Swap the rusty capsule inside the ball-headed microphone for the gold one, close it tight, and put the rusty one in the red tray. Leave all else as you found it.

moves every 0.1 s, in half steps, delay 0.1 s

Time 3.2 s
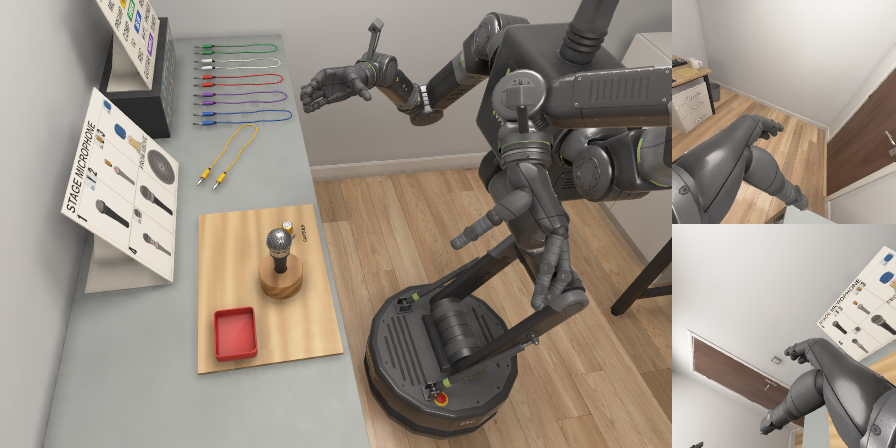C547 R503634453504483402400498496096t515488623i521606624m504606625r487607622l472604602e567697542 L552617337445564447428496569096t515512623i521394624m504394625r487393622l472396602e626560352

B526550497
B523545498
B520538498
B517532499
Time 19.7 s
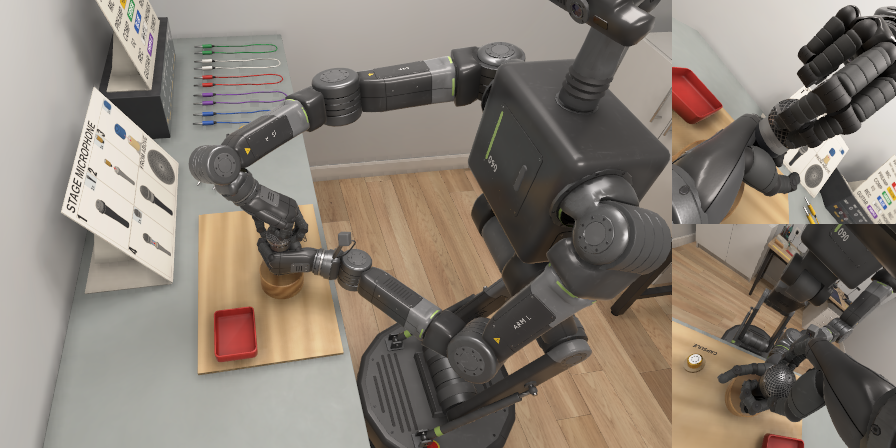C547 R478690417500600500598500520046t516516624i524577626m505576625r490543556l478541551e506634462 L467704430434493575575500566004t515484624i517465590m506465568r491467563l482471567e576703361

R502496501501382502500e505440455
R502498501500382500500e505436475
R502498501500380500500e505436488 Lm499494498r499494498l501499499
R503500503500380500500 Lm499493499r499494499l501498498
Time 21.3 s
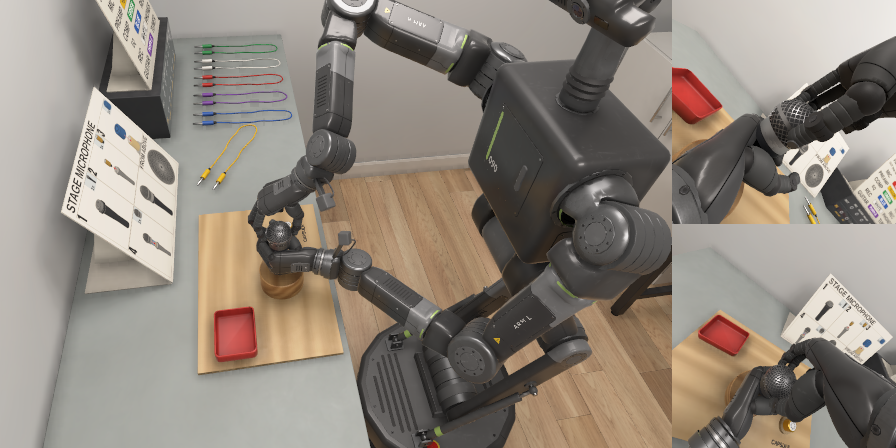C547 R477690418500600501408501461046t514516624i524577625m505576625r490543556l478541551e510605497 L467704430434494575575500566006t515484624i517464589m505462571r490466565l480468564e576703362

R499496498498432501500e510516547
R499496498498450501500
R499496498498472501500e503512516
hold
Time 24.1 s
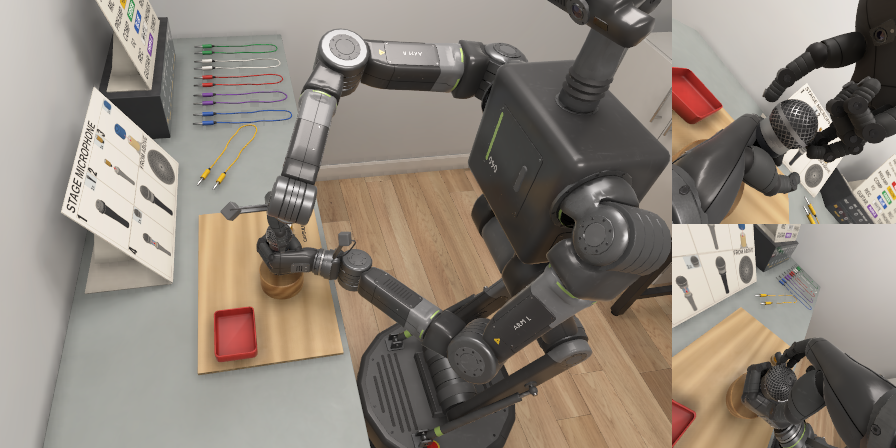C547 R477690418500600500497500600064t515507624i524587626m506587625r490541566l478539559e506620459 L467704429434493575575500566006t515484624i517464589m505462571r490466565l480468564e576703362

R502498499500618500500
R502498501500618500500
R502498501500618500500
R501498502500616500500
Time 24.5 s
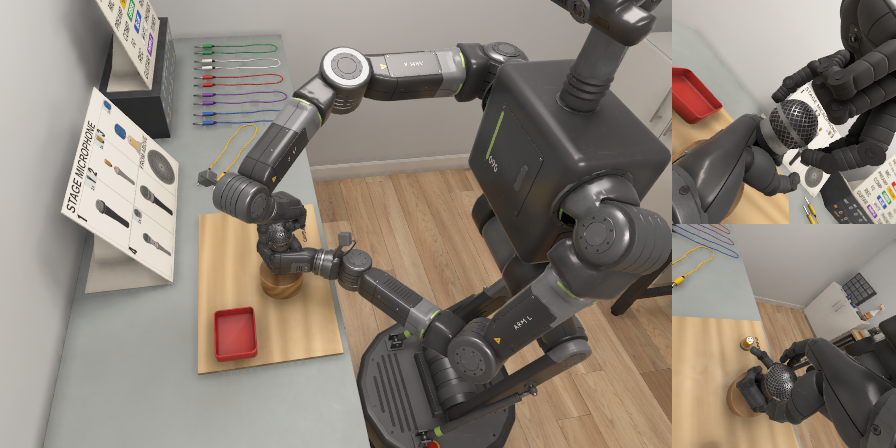C547 R478690417500600500571500571064t515507624i524587626m506587625r490541566l478539559e507626456 L467704429434493575575500566006t515484624i517464589m505462571r490466565l480468564e576703362

R501498502500618500500
R501498504501618502500
R502498501501618502500e489496602
R502498501500618500500
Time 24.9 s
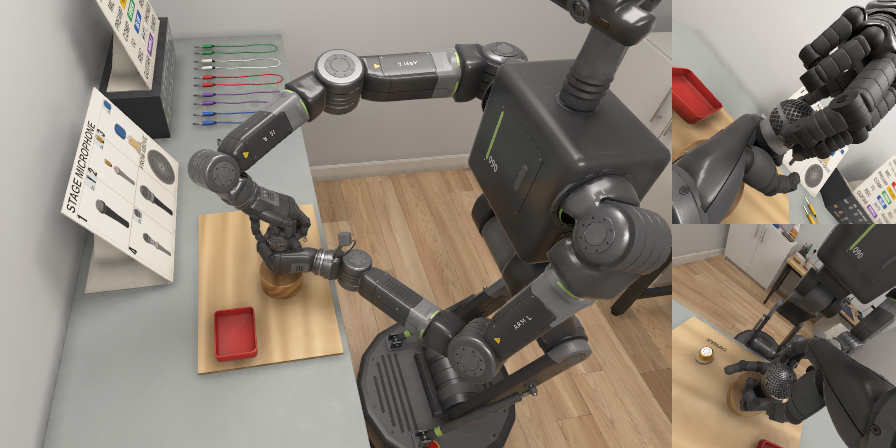C547 R477690418500600500600500497064t515507624i524587626m506587625r490541566l478539559e504628470 L467704430434493575575500566006t515484624i517464589m505462571r490466565l480468564e576703361

R502496501498618501500
R502496501498618501500
R504496501498612501500
R504498499498598501500
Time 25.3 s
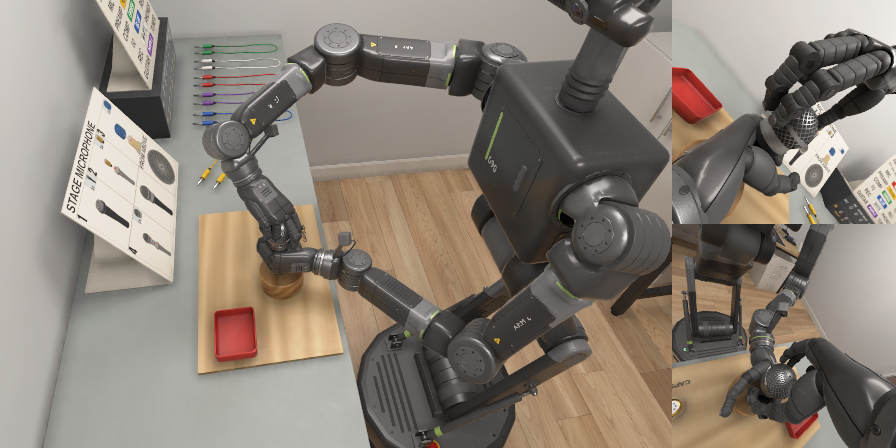C547 R477690418500600501566500425064t515507624i524587626m506587625r490541566l478539559e506625494 L467704430434493575575500566006t515484624i517464589m505462571r490466565l480468564e576703361

R504496499499580502500
R505496496499560502500
R505496496498540501500
hold
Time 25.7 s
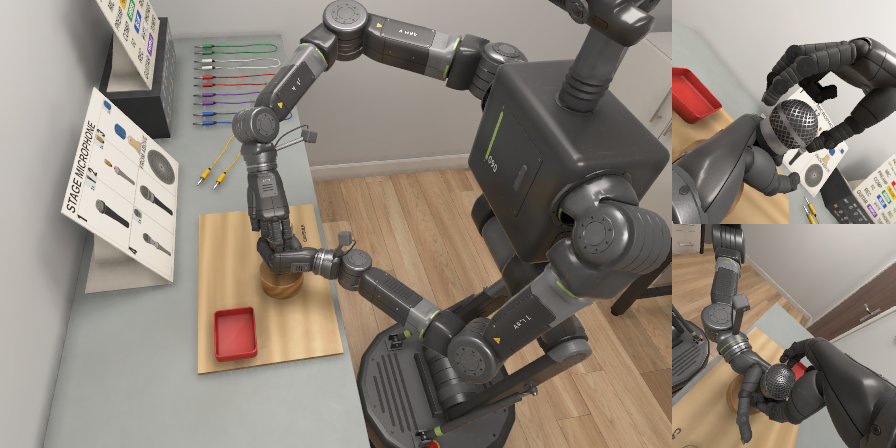C547 R477690418500600500518500402064t515507624i524587626m506587625r490541566l478539559e509620504 L467704430434493575575500566006t515484624i517464589m505462571r490466565l480468564e576703361

hold
hold
Rt500503500i500499500m500498500
R502498499502498499500t500506500i500496500m500495500
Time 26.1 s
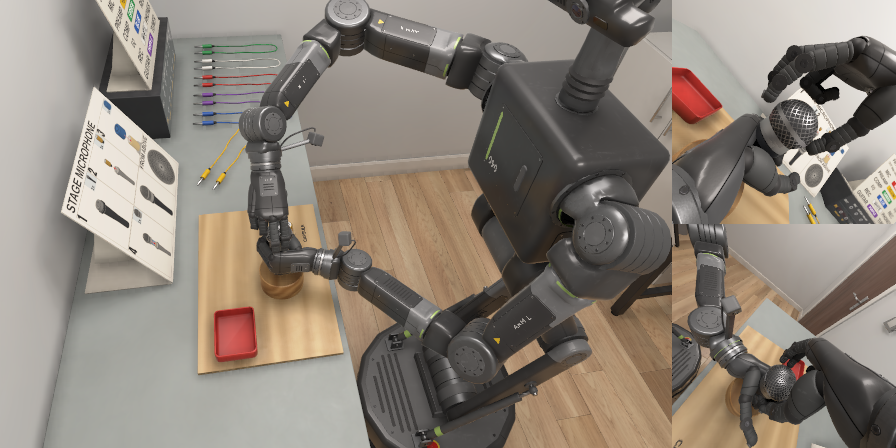C547 R477690418500600499516499401064t515508624i524587626m506586625r490541566l478539559e509620504 L467704430434494575575500566006t515484624i517464589m505462571r490466565l480468564e576703361

R502498499502496499500
R502498499501494502500t500505500i500496500m500495500
R504498499501492502500t500504500i500495500m500495500
R504498499500490500500t500504500i500495500m500495500
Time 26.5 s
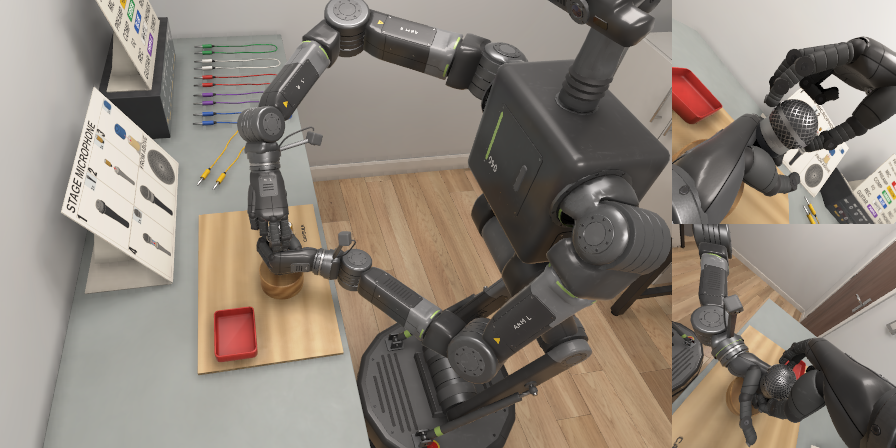C547 R477690418500600500520500402052t515514624i524582626m506580625r490541566l478539559e509620504 L467704430434493575575500566006t515484624i517464589m505462571r490466565l480468564e576703361

R503498497500486500500t500499500i500495500m500495500
R501498498500482500500i500498500m500501500
R502498499500470500500t500508499i499497499m500497499r500500499l501500499
R502498499500454500500t501517498i499493499m500493498r500500497l501500497
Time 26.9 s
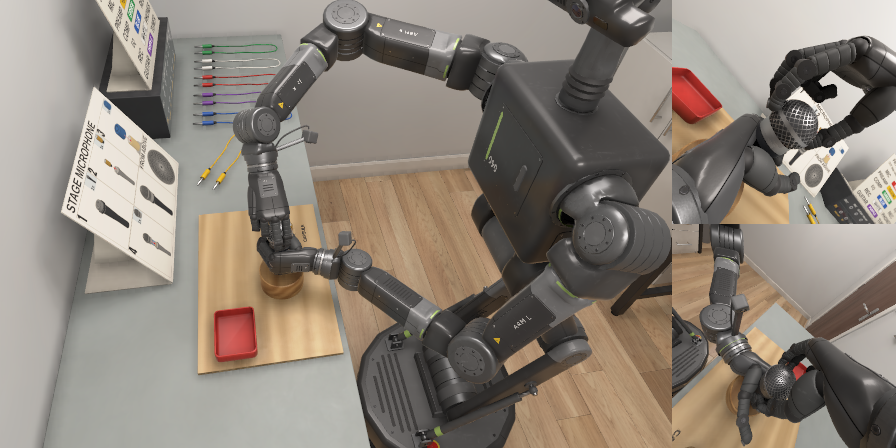C547 R477690418500600500533500406051t515513624i524579626m506579625r490541566l479539559e508623501 L467704430434493575575500566006t515484624i517464589m505462571r490466565l480468564e576703362

R504498499500436500500t501523496i499489498m500489497
R503496497500418500500i499488499r500500497
R503498497500398500500i499487498m500489497r500500497l500500498
R503498497501384502500l501500498
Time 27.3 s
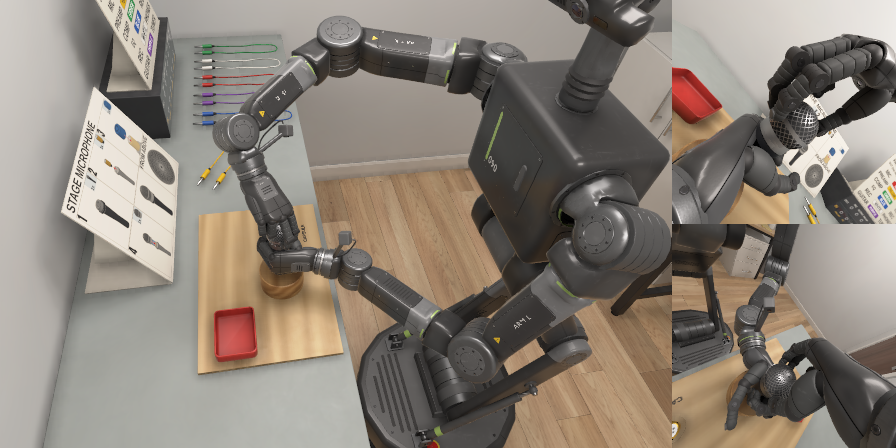C547 R477690418500600499577500436047t515516624i524579625m506578625r490541562l479540556e505627487 L467704430434494575575500566006t515484624i517464589m505462571r490466565l480468564e576703362

R504498499502378501500r500500497l501501498
R504496501502374501500t501521496r500500497l500501498
R502496501502374499500
R502496501502374499500r500501497l500500498
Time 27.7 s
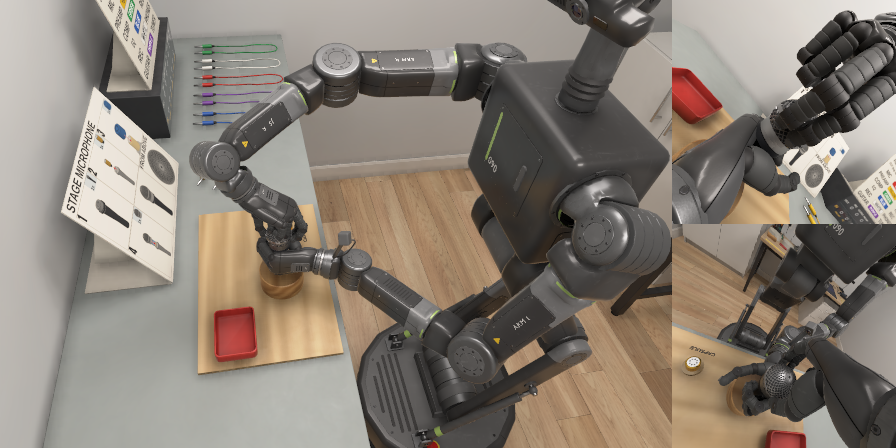C547 R477690417500600499599500516047t515516624i524578625m506577625r490540559l479541554e505629464 L467704430434494575575500566006t515484624i517464589m505462571r490466565l480468564e576703362

R502496501502376499500
R502496501501376502500t502521496l500501498
R502496501500376500500 Li500499499
R501496502500374500500r500501499e500454508
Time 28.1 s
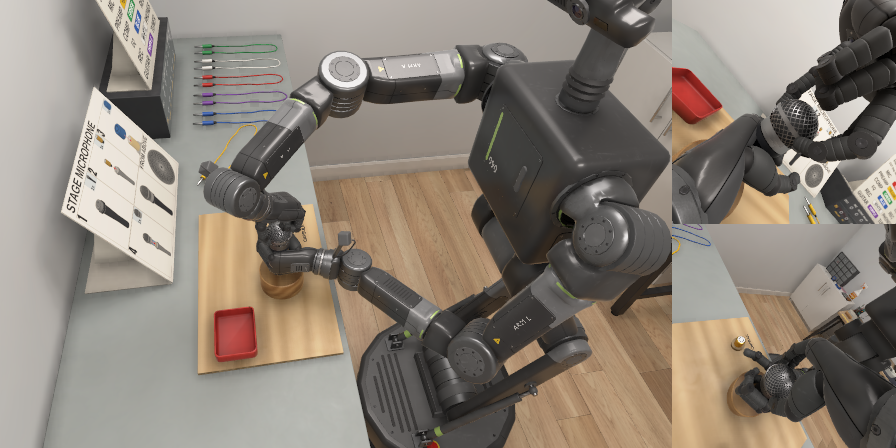C547 R477690417500600499553501585047t514516624i524578625m506577625r490541557l478541552e506624457 L467704430434494575575500566006t515484624i517464588m505462571r490466565l480468564e576703362

R501496502502374499500 Li500499500
R501496502500376500500
R502498501500376500500
R501496502500376500500
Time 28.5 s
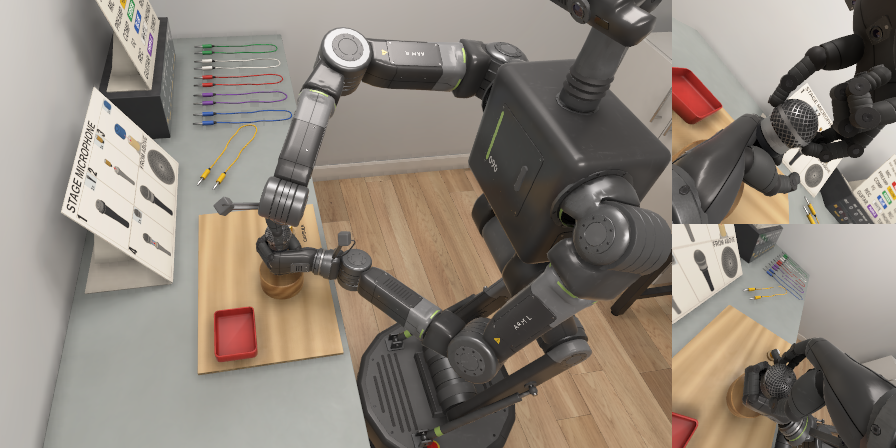C547 R477690418500600499469501595047t514516624i524578625m506577625r490542556l478542551e506614464 L467704429434493575575499566007t515484624i517463588m505462571r490466565l480468564e576703362

R500496500501376502500
R500496500501378502500
R502498499501378502500
R502496499500378500500e512476595
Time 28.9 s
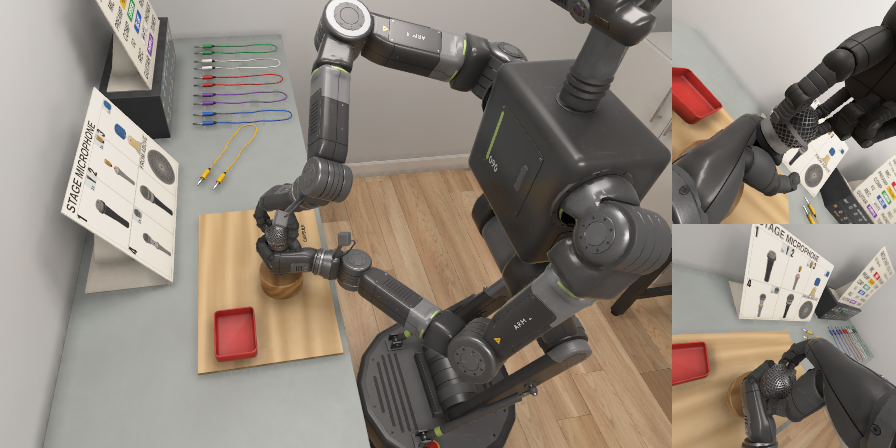C547 R477690418500600500408500539047t514516624i524578625m506577625r490542556l478542551e506607479 L467704429434493575575500566007t515484624i517463588m505462571r490466565l480468564e576703361

R502496499500376500500 Li500499500
R501496498500378500500
R501496498499390502500e520494580
R501496498499410502500e516502560
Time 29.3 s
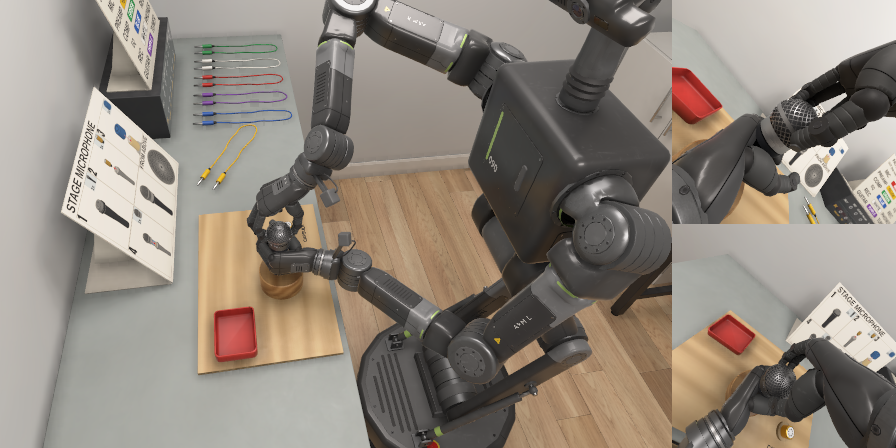C547 R477690418500600500412501452047t515516624i524578625m506577625r490542556l478542551e510605497 L467704430434493575575500566007t515484624i517462588m505462571r490466565l480468564e576703361

R503496497498432501500e511510543
R503498497498452501500
R503496497498474501500
hold
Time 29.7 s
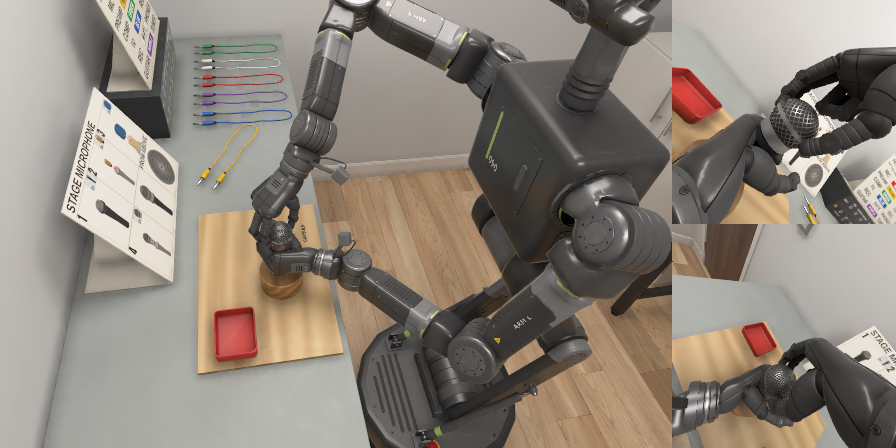C547 R477690418500600500429500429047t515516624i524578625m506577625r490542556l478542551e511606503 L467704430434493575575500566007t515484624i517462588m505462571r490466565l480468564e576703361

R503496497500498500500
hold
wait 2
R502496499500502500500t501511498i500494499m500495499
R504496499500504500500t501500500i500499500m500499500
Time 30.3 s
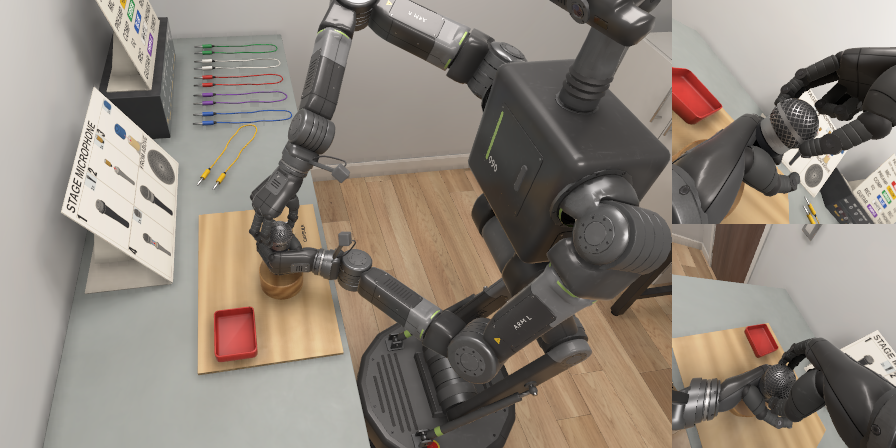C547 R477690418500600500430500429047t515515624i524578625m506577625r490542556l478542551e512606503 L467704430434493575575500566007t515484624i517462588m505462571r490466565l480468564e576703361

R504496499501506502500t500499500i500501500m500501500
R504498499501510502500t500499500i500502500m500502500
R504498499500518500500t500499500i500503500m500502500
R504498499500528500500t500498500i500503500m500503500
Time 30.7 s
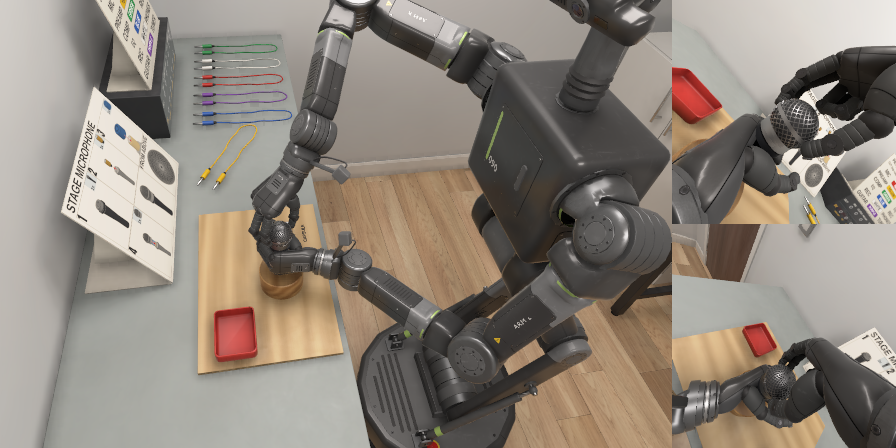C547 R477690418500600500426500433052t514513624i524580625m506579625r490542556l478542551e511607503 L467704430434494575575500566007t515484624i517462588m505462571r490466565l480468564e576703361

R504498499500546500500t501493500i500506500m500507500r500500503l500499501
R502498499500566500500t501494500r500499504l501498505
R501498498500590500500t501496500r500497505l500499504
R501498498502608499500t500499500r500499506l500499503
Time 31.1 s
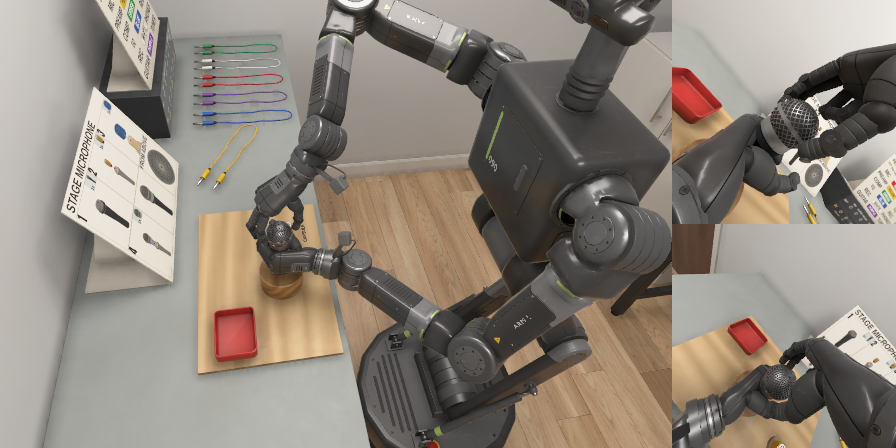C547 R478690418501600499407500464063t515507624i524585625m506585625r490541559l479540554e509609497 L467704430434493575575500566007t515484624i517462588m505462571r490466565l480468564e576703361

R501498498502618499500l500500502e479506398
R504498499502620501500r500501503
R504496499502618501500r500500502l500500502
R504498499502618499500
